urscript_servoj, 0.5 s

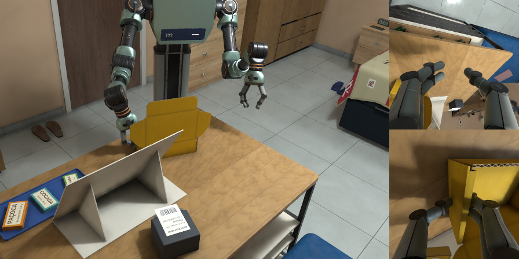R joints 49 16 50 30 -96 -108, 664 -310 34, 12 33 -94, -20 93 30, 4, tips 0 -10 143, 12 11 144, -12 11 144. L joints 35 -2 100 5 -112 -135, 616 200 152, 38 -12 -92, 71 67 21, 37, tips 0 28 146, 12 -26 146, -12 -26 147. Torso joints 699. Base. Camera 1911 -465 955, -79 25 -56, 26 96 7
servoj([0.8617, 0.2731, 0.8693, 0.5296, -1.6759, -1.8835]) # right
rq_move(248) # right
set_thumb([0.000, -0.010, 0.143]) # right
set_index([0.012, 0.011, 0.144]) # right
set_middle([-0.012, 0.011, 0.144]) # right
servoj([0.6160, -0.0348, 1.7504, 0.0903, -1.9630, -2.3628]) # left
rq_move(181) # left
set_thumb([0.000, 0.028, 0.146]) # left
set_index([0.012, -0.026, 0.146]) # left
set_middle([-0.012, -0.026, 0.147]) # left
set_torso([0.699])
set_base([0.000, 0.000, 0.0000])

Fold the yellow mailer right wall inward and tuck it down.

servoj([0.8756, 0.2793, 0.8445, 0.5300, -1.6691, -1.8973]) # right
rq_move(241) # right
set_thumb([0.000, -0.012, 0.143]) # right
set_index([0.012, 0.014, 0.144]) # right
set_middle([-0.012, 0.013, 0.144]) # right
servoj([0.6072, -0.0274, 1.7654, 0.0828, -1.9559, -2.4001]) # left
set_thumb([0.000, 0.027, 0.146]) # left
set_middle([-0.012, -0.027, 0.147]) # left
set_base([0.000, 0.000, 0.0005])
